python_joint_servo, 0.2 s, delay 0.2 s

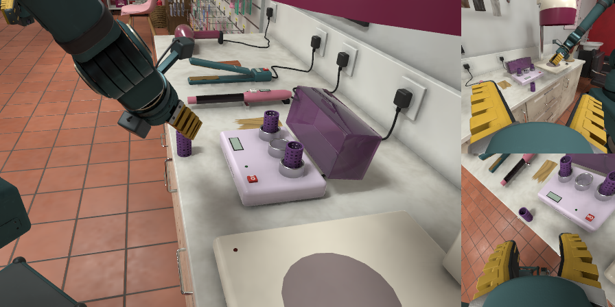R joints -18 -10 -58 144 69 17 65, 370 -352 1035, 67 20 -72, 10 -98 -18, 57. L joints 12 22 -1 120 67 78 27, 460 97 1142, 2 -100 -7, -98 -1 -18, 87. Torso joints 114. Camera -20 -707 1304, 72 43 -54, 53 -85 3
right.servo_j([-0.312, -0.173, -1.015, 2.522, 1.204, 0.297, 1.130])
right.gripper.move(0.057)
left.servo_j([0.202, 0.380, -0.026, 2.100, 1.162, 1.366, 0.475])
left.gripper.move(0.087)
torso.move(0.114)

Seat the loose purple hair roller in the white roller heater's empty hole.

right.servo_j([-0.496, 0.232, -0.910, 2.400, 1.180, 0.141, 1.505])
right.gripper.move(0.056)
left.servo_j([0.202, 0.380, -0.026, 2.099, 1.161, 1.368, 0.475])
